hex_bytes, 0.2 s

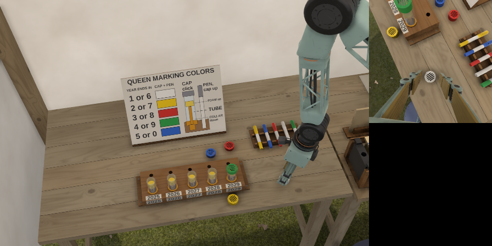R 313 1489 948, -15 99 8, 44 0 90, 62. Base. Camera 1540, -5 77 64, 100 6 0

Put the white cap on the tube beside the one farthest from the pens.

7ED7FD8AB800800800A67800800800
